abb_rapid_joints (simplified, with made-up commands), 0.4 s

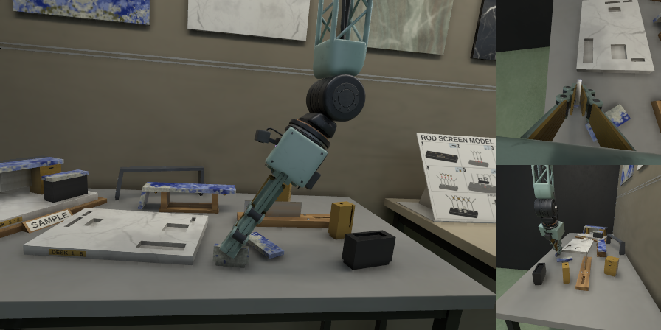R joints 50 52 129 -55 -32 17, 578 -425 897, 52 6 -85, -16 -97 -16, 11. Torso joints 266. Camera 627 94 1151, -12 -97 -19, -99 11 7
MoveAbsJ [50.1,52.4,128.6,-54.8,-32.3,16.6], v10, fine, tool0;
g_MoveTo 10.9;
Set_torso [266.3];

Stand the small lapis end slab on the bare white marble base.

MoveAbsJ [46.4,47.6,126.0,-56.6,-25.0,28.4], v150, fine, tool0;
g_MoveTo 0.0;
